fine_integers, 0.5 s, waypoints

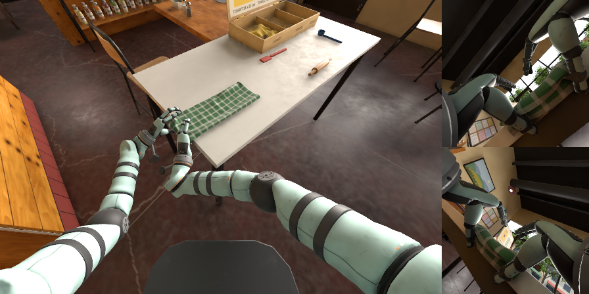R 566 125 773, 88 -9 -47, 47 -5 88, 81, tips 12 -10 103, 18 88 104, 3 89 105. L 619 172 774, 60 -72 -34, -22 26 -94, 81, tips 13 8 104, 18 -86 105, 3 -88 105. Base. Head 0 46. Camera 180 0 1281, 53 0 -85, 0 -100 0
56560,12539,77262,16279,14646,8802,8060,1220,-1001,10328,1804,8835,10432,335,8941,10508,61888,17236,77430,-7841,21598,-15104,8060,1317,794,10378,1797,-8565,10541,348,-8766,10528,0,0,0,-14,8005

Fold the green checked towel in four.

56169,12452,76548,16217,14632,8788,4065,1261,1206,10447,1797,6613,10542,340,6582,10510,61735,17411,76646,-7767,21397,-15324,4144,1262,-1449,10482,1781,-6805,10566,354,-6472,10530,-10,-8,-4,-5,8003
